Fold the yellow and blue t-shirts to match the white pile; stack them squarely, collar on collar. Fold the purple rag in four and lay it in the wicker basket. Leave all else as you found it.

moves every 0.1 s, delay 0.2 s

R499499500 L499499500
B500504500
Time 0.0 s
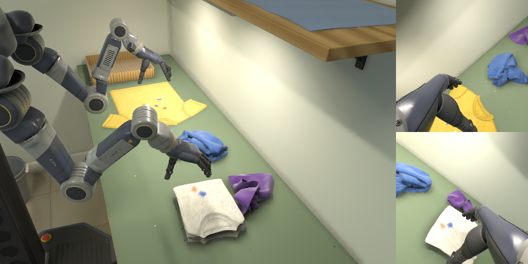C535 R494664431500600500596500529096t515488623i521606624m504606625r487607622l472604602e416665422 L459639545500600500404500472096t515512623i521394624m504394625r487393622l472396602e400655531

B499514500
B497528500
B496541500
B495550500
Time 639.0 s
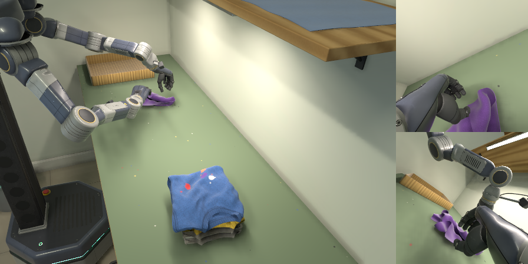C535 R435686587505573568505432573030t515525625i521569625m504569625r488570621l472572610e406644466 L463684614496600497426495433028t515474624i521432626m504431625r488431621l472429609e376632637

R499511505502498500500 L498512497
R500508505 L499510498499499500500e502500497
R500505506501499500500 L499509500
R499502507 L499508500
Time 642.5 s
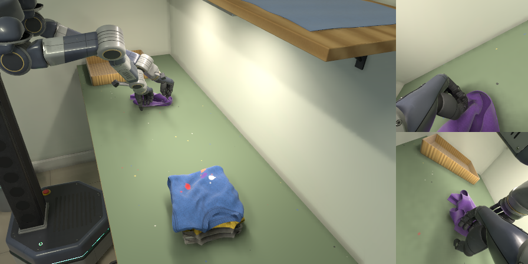C535 R435695590500600506504494600030t515525625i521569625m504569625r488570621l472572610e429589509 L465695615500600500427500432000t514461623i521453624m504452625r488453622l472451609e375636634

hold
hold
hold
R499500499498500500500t500505500i500496500m500496500r500496500l500496500
R499501499496500500500t500506500i500495500l500495500
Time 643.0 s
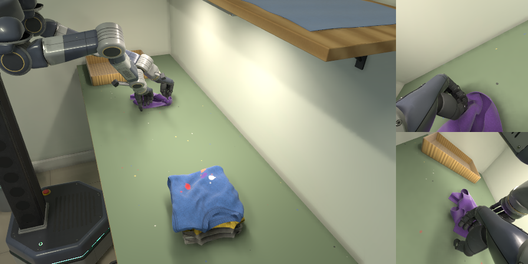C535 R435695590500600505504495600030t515525625i521569625m504569625r488570621l472572610e428588509 L465695615500600500427500432000t514461623i521452625m504452624r488453622l472451609e375636634

R499501499497500500500t500506500i500495500m500496500r500495500l500494500
R499501498498500500500t500505500i500495500m500496500r500495500l500494500
R499501497t500505500i500494500m500496501r500495500l501494500
R499501496499500500500t500505500i500493500m500496501r500495500l501494500
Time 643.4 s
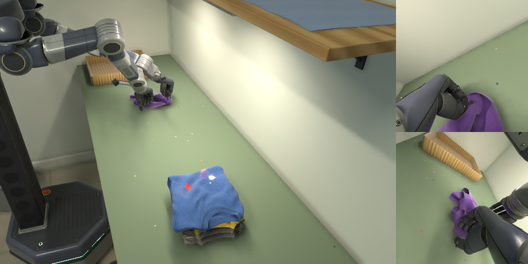C535 R435695589500600501504499600020t515530625i521566626m504565625r488565621l472566610e427585513 L465695615500600500427500432000t514461623i521452625m504452624r488453622l472451609e375636634

Rt500505500i500492499m500495500r500495500l500494500
Rt500505500i500491499m500494500r500495500l500494500
Rt500505499i500492499m500494499r500495500l500494500
Rt500506500m500494500r500495500l500494500
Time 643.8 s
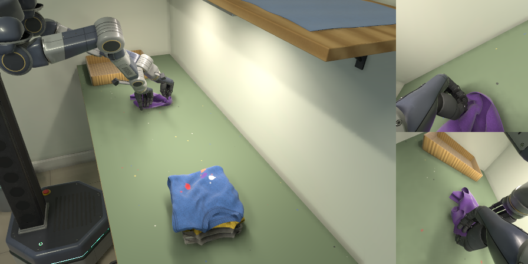C535 R435695589500600500504500600009t515536625i521560626m504560626r488558621l472558610e427585513 L465695615500600500427500432000t514461623i521452625m504452624r488453622l472451609e375636634

Rt500506499i500499499m500494499r500495500l500494500
Rt501506500m500495500r500495500l500495499
Rt501508499m500495500r500495500
Rm500495500r500495500
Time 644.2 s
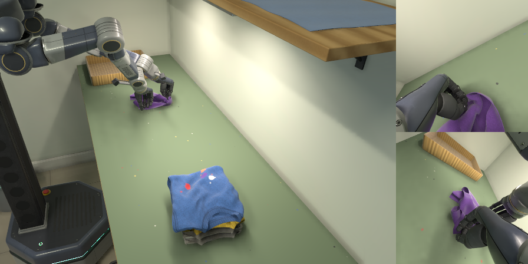C535 R435695589500600500504500600000t514539625i522557626m504552625r488552622l472551610e427585513 L465695615500600500427500432000t514461623i521452625m504452624r488453622l472451609e375636634

Ri499497499m500499499r500498500l500501500
Rt502511496i499494498m500499498r500499500l500501500
Rt503514495i499492498m500498498
hold
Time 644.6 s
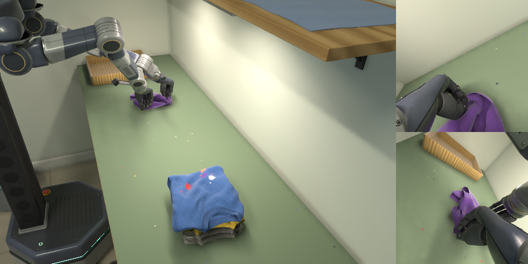C535 R435695588500600500504500600000t514542625i521557625m504549625r487548622l472549609e427585513 L465695615500600500427500432000t514461623i521452625m504452624r488453622l472451609e375636634

hold
Rl500499500
Ri500495498 L499499500
R499497499 L499497500500501500500
R498494498 L500494501
R498491497500499500500 L500490502500502500500
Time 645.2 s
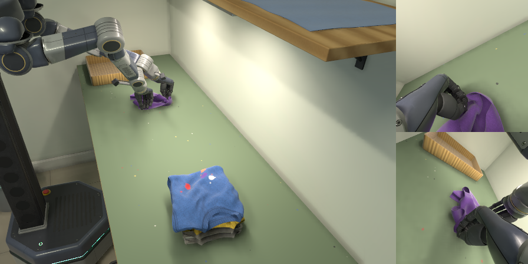C535 R435695588500600500504500600000t515545624i521554625m504550625r487548622l472549609e427585513 L465695615500600500426500432000t514461623i521452625m504452624r488453622l472451609e375636635

R498488497500498500500 L500488503500504500500
R498487497 L500487503500504500500
R497487497500499500500 L500487503500504500500
R498489497500499500500m500497498r500503500l500504500 L500490502500503499500
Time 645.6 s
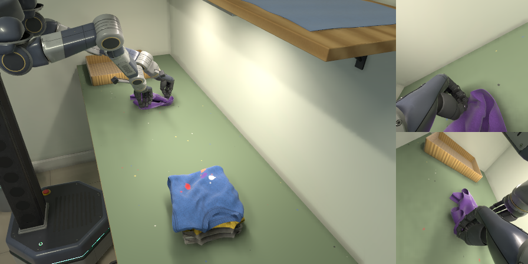C535 R435691587500600500502500600000t515545624i521554625m504550625r487548622l472549609e427580512 L465691616500600500424500436000t514461623i521452625m504452624r488453622l472451609e375634637

R498492498500499500500 L500493501500502499500i500503499m500500499r500496500l500498500
Rm500497499r500503500 L500496500500501500500l500496500e502495502
hold
Lm500501500
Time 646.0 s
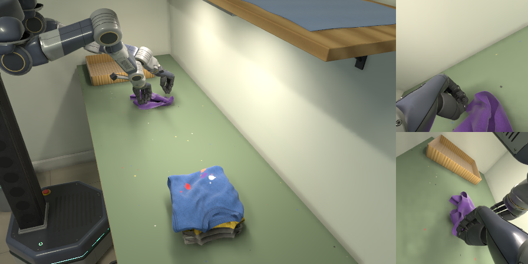C535 R434687587500600500501500600000t515545624i521554625m504550625r487550622l472552609e426577511 L465687617500600500421500439000t514461623i521452625m504452624r488451622l472450609e374633639

Li499504498m500501500
R499499499
hold
L499499499
L499499498
hold
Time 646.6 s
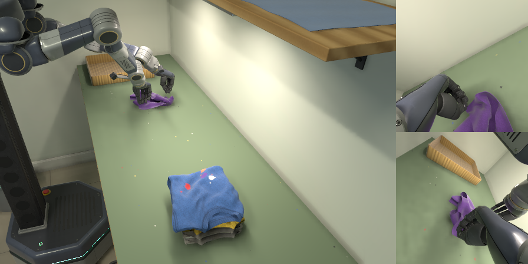C535 R434687587500600500501500600000t515545624i521554625m503550625r487551622l472553609e426577511 L466687617500600500421500439000t514460623i521451625m504452624r488449622l472447609e374633639

hold
hold
L498499499499498501500t502496499i500502499m500499500r500498500l500498500
L497499498499496501500t501505501i500492501m500490501r499491500l499491501
L497498496499495502500t501514502i501483502m500482502r500484500l500483500
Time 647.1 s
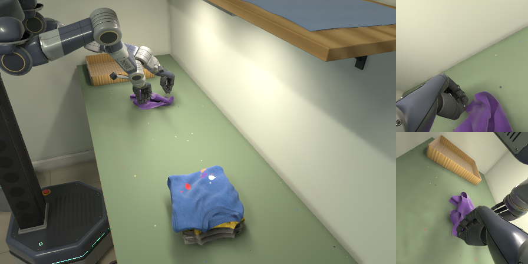C535 R434687587500600500501500600000t515545624i521554625m503550625r487551622l472553609e426577511 L465687616500600500421500438000t514460623i521451625m504452624r488449622l472447609e375633638

L497499495498493503500t500517502i501481501m500480501r500482500
L497499495497492503500t500513501i500485500m500486500l501492499
L496499495497492502500l501494500
L496499496497493502500r500498500
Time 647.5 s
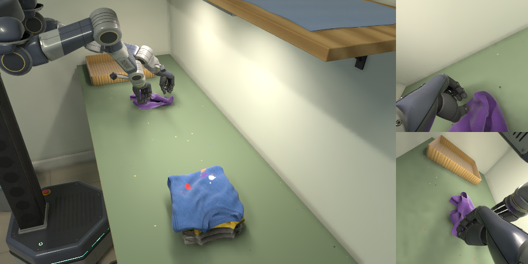C535 R434687587500600500501500600000t515545624i521554625m503550625r487551622l472553609e426577511 L464687615496600497427495431025t515474624i522434626m504433626r488432622l472431609e377632636

L496499495497493503500
L496500495498494503500i500499500
L496502495499495502500
L496504494498495501500
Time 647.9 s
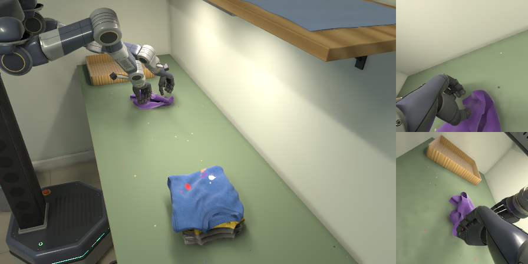C535 R434687587500600500501500600000t515545624i521554625m503550625r487551622l472553609e426577511 L463687613493599491436489424034t515478624i521429626m504429625r488429622l473427610e379632633

L496505494498495501500
L497506496498496501500
L498506497499496501500
L498506498
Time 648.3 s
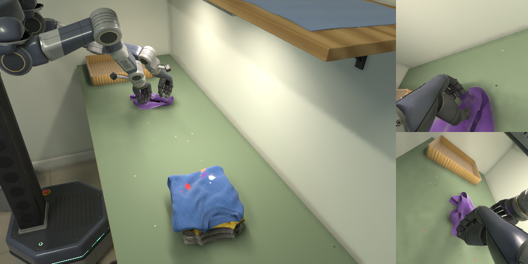C535 R434687587500600500501500600000t515545624i521554625m503550625r487551622l472553609e426577511 L461689610492599488442486420035t515478624i521429626m504429625r488429622l473427610e379633631

L499505499
L499506500
L499507500
L499506500
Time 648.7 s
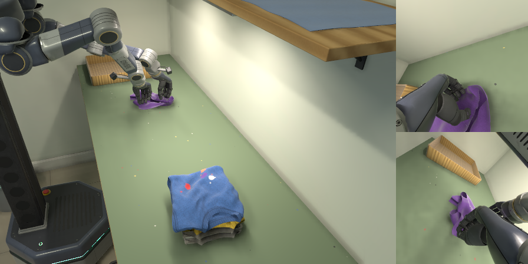C535 R434687587500600500501500600000t515545624i521554625m503550625r487551622l472553609e426577511 L461692610491599487445485418035t515478624i521429626m504429625r488429622l473427610e379634630

L499504499
hold
hold
hold
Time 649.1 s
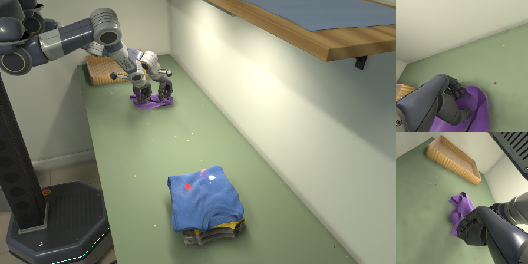C535 R434687587500600500501500600000t515545624i521554625m503550625r487551622l472553609e426577511 L461694610491599487445485418035t515478624i521428626m504429625r488429622l473427610e379635629

hold
L500500501i500501500
L501500502
L502500504
L503500506i500499500
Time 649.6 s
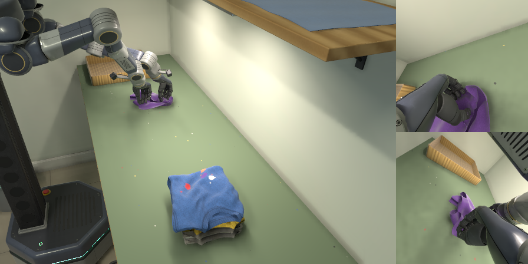C535 R434687587500600500501500600000t515545624i521554625m503550625r487551622l472553609e426577511 L461695610491599487444485418034t515478624i521430625m504429625r488429622l473427610e379635629

L503499506i500498500
L503499506
L503500506i500498500
L503500505i500498500
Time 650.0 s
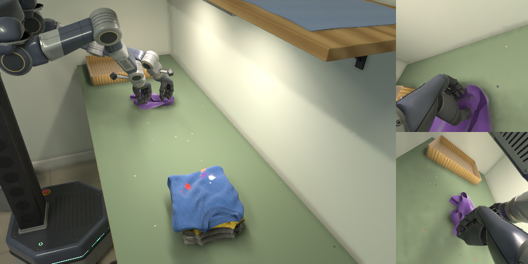C535 R434687587500600500501500600000t515545624i521554625m503550625r487551622l472553609e426577511 L463695612491599487444485418034t515478624i521430625m504429625r488429622l473427610e380634629

L503499506e503494501
L503499506501500499500i500497500
L502499505
L501500503i500500501
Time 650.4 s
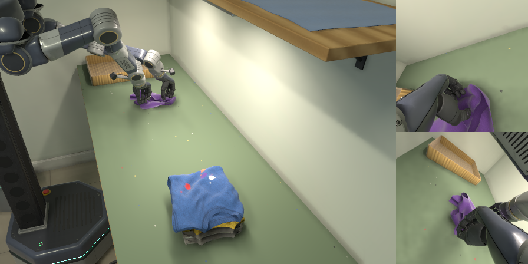C535 R434687586500600500501500600000t515545624i521554625m503550625r487551622l472553609e426577511 L465694615492599488444485418034t515478624i521429625m504429625r488429622l473427610e381632630

hold
hold
hold
hold
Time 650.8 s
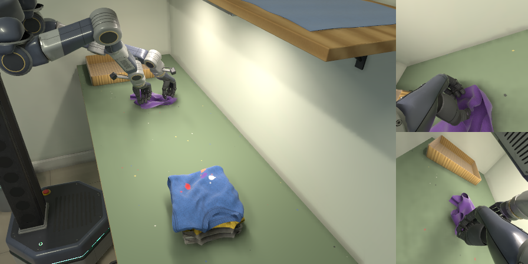C535 R434687587500600500501500600000t515545624i521554625m503550625r487551622l472553609e426577511 L466694616492599488444486418034t515478624i521429626m504429625r488429622l473427610e381632630

L498501499504500498500i500500499
L498501499507500496500
L498501499507500495500
L499501499507500495500i500499500
L499501499
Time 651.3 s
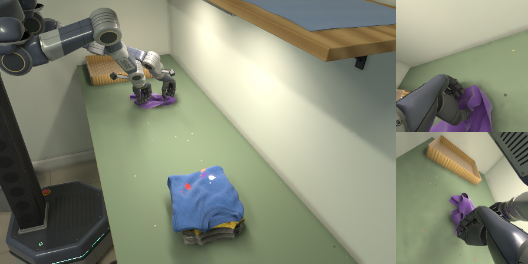C535 R434687587500600500501500600000t515545624i521554625m503550625r487551622l472553609e426577511 L466695617496600495444494418034t515478624i521429625m504429625r488428622l473427610e380634630

L499501499501500499500t500499500
hold
Lt501499500
Lt501495500i500503500m500504500r500504500l500502500
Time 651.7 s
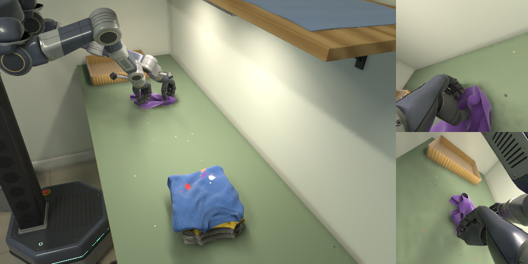C535 R434687587500600500501500600000t515545624i521554625m503550625r487551622l472553609e426577511 L466695616500600499444500417035t514479624i521428625m504429625r488428622l473427610e380634630

Li500504500r500505500l500503500
L500501501t501494500m500505500r500505500l500504500
Lt501494500i500504500m500505500r500505500l500504500
Lt501494499i500504500m500505500r500505500l500505500
Lt501498499i500504500m500505500r500505500l500505500
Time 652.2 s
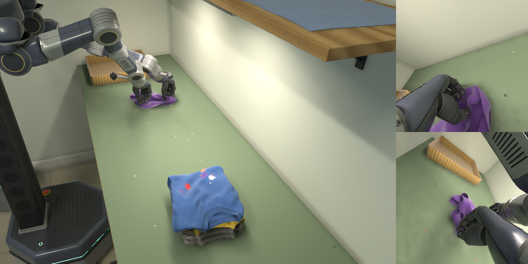C535 R434687586500600500501500600000t515545624i521554625m503550625r487551622l472553609e426577511 L466695616500600499444499417029t514477625i521432625m504434625r488434622l473430610e380634630

Li500504500m500505500r500505500l500506499
Li500504500m500505500r500505500l500506499
L499501501t501499500i500504500m500505500r500505500l500506500
Lt501500500i500504500m500505500r500506500
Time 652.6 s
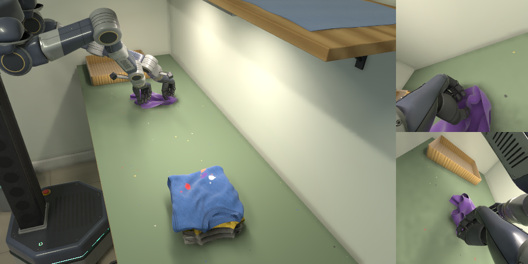C535 R434687587500600500501500600000t515545624i521554625m503550625r487551622l472553609e426577511 L466695617500600499444499417022t514476624i521437625m504440625r488440622l473437609e380634630

Li500504500m500505500r500506500l500505500
Li500504500m500505500r500506500l500506500
Li500504500m500505500r500506500
Li500504500m500505500r500505500l500505500
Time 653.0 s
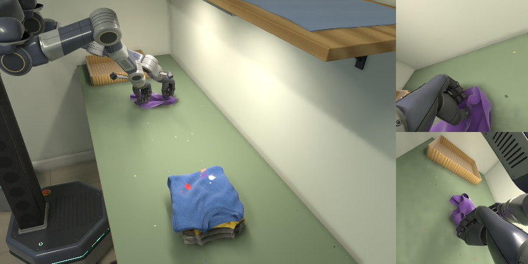C535 R434687587500600500501500600000t515545624i521554625m503550625r487551622l472553609e426577511 L466695617500600499444499417018t515477624i521442625m504446625r487447622l472443609e380634630

Li500505500m500505500l500505500
Lt500499500i500505500m500504500
Li500505499
Li500505499
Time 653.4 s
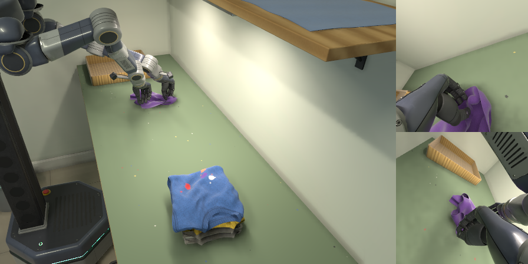C535 R434687587500600500501500600000t515545624i521554625m503550625r487551622l472553609e426577511 L466695617500600499444500417013t515477624i521447626m504452626r487453622l472450610e380634630

Lt501492499i500502499m500502499
Lt501487499i500503499m500502499
Lt501484497i499504498m500503498
hold
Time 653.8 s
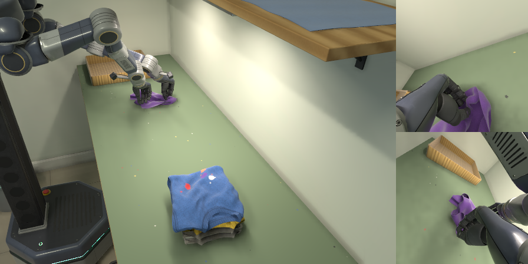C535 R434687586500600500501500600000t515545624i521554625m503550625r487551622l472553609e426577511 L466695617500600499444500417007t515475624i521452625m504454625r487453622l472451609e380634630

Lt501490498i500504499
hold
hold
Lt501489497i499506498
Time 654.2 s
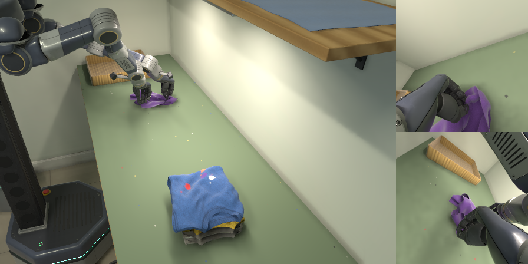C535 R434687586500600500501500600000t515545624i521554625m503550625r487551622l472553609e426577511 L466695617500600499444500417000t515469624i521453625m504454625r487453622l472451609e380634630

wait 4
L499498500501502500500
L499496500501503500500
L499492500500505500500
L499488500500507500500
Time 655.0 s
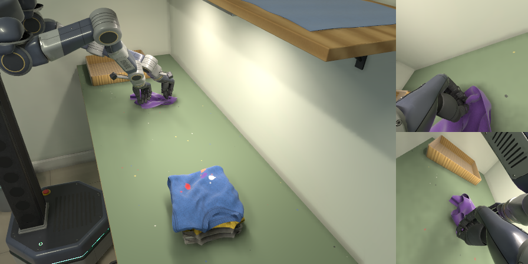C535 R434687587500600500501500600000t515545624i521554625m503550625r487551622l472553609e426577511 L466695617500600500442500418000t515468624i521453625m504454625r487453622l472451609e380634630

L499487500500508500500
L499488500500507500500
L499490500500506500500
L500493499500504500500
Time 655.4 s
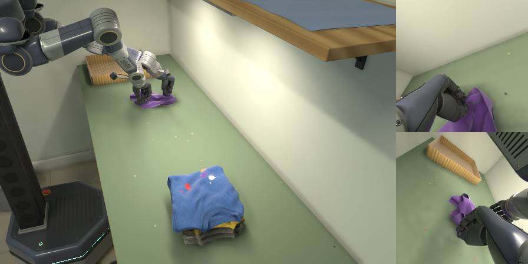C535 R434687587500600500501500600000t515545624i521554625m503550625r487551622l472553609e426577511 L466690617500600500434500425000t515468624i521453625m504454625r487453622l472451609e378633634

L500496500500502499500
hold
hold
hold
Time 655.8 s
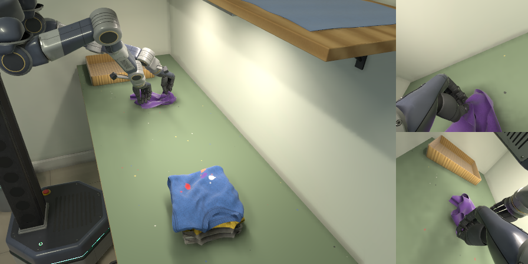C535 R434687587500600500501500600000t515545624i521554625m503550625r487551622l472553609e426577511 L466688617500600500430500428000t515468624i521453625m504454625r487453622l472451609e377633635

hold
R501499501501499500500t501506497i499497499m501500499r500502500l500502501
R502498503t501495499i500505500m500509500r500509501l498508501
R503497504502499499500t500482500i500514500m500514500r500517501l499514501
R503497505503499499500t500478501i500514501m500516501r500518500l500516500
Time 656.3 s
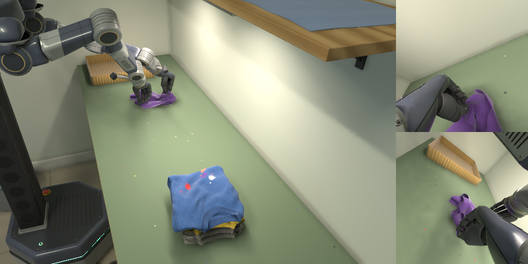C535 R434687587500600501500499600000t515545624i521554625m504551625r487552622l472554609e426578511 L466688617500600500430500428000t515468624i521453625m504454625r487453622l472451609e377633635

R504498505503498500500i500512501m500514500r500512499
R503498506503498500500i500506500l501508499
R503499506503498500500l501504499
R504499506503498500500
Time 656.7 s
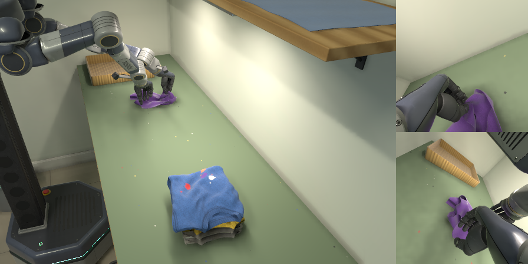C535 R436686590500600504498496600030t515524625i521570626m504569625r487571622l471570610e427581509 L466688617500600500430500428000t515468624i521453625m504454625r487453622l472451609e377633635

R504500505503499500500
R503500505503499500500
R503501505503498500500
R503504506503498500500
